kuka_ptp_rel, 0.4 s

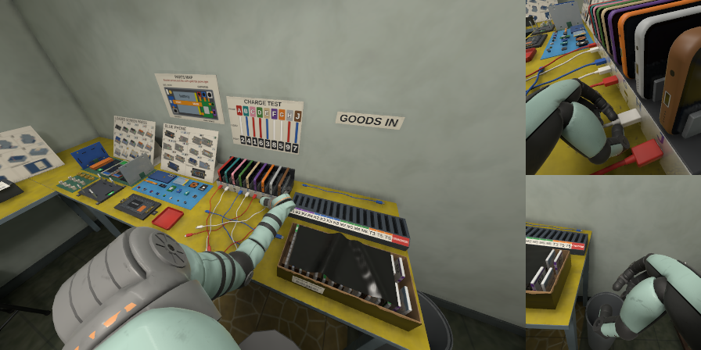R joints -6 63 6 128 88 -64 60, 381 -285 1014, 2 57 -82, 100 -3 0, 14, tips 14 21 91, 14 58 92, 6 37 62. L joints 27 8 18 69 -19 -87 147, 523 467 821, 53 24 -82, 41 -91 0, 1, tips 14 -28 90, 16 -47 91, 6 -37 55. Torso joints 318. Base. Head 43 35. Camera 84 59 1462, 56 56 -61, 69 -73 -4

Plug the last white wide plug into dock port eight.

R: PTP_REL {A1 -0.31, A2 0.08, A3 0.33, A4 0.26, A5 0.08, A6 0.04, A7 0.02}
L: PTP_REL {A1 -4.26, A2 -1.54, A3 -0.72, A4 11.72, A5 3.57, A6 -5.16, A7 -4.30}
L: GRIP(14.5)
L: SET_thumb({thumb_x -0.2, thumb_y 5.2, thumb_z -0.2})
L: SET_index({index_x -0.9, index_y -8.3, index_z 0.0})
L: SET_middle({middle_x 0.0, middle_y 0.4, middle_z 5.3})
SET_base({forward 0.4, left 0.1, turn_left -0.04})
